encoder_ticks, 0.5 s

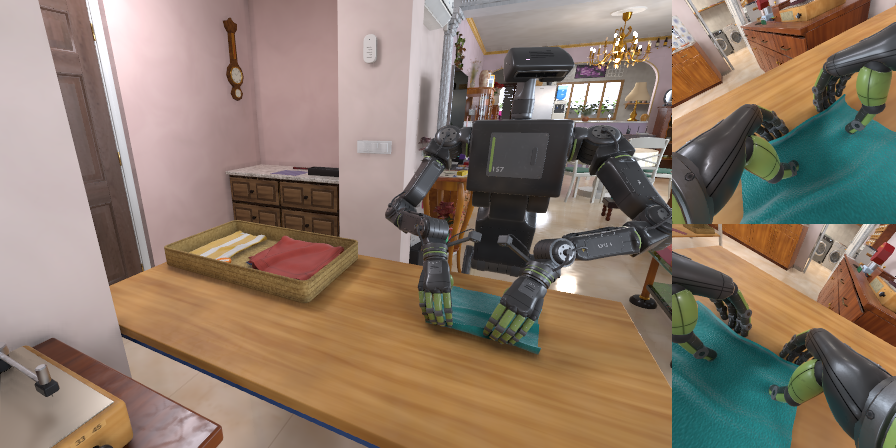R joints 34 24 -41 88 27 -58 39, 577 -104 826, 6 26 -97, 99 7 8, 47, tips 15 16 125, 21 77 125, 4 77 125, -13 77 121, -28 80 109. L joints 53 23 -73 80 33 -42 60, 578 -1 825, 4 -36 -93, -98 18 -12, 46, tips 15 -16 124, 21 -77 125, 4 -77 125, -12 -78 122, -28 -80 109. Torso joints 445. Base. Camera 1334 -21 1295, -85 -44 -31, -46 89 -1
2437,2320,1587,3045,2355,1387,2487,47,15,16,125,21,77,125,4,77,125,-13,77,121,-28,80,109,2646,2310,1222,2963,2422,1571,2731,46,15,-16,124,21,-77,125,4,-77,125,-12,-78,122,-28,-80,109,445,0,0,2048

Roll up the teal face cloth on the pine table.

2441,2315,1587,3026,2357,1402,2480,28,15,26,125,21,68,125,4,67,125,-13,67,121,-28,69,109,2637,2323,1238,2991,2350,1476,2795,28,15,-24,124,21,-67,125,4,-67,125,-12,-68,122,-28,-71,109,445,0,0,2048
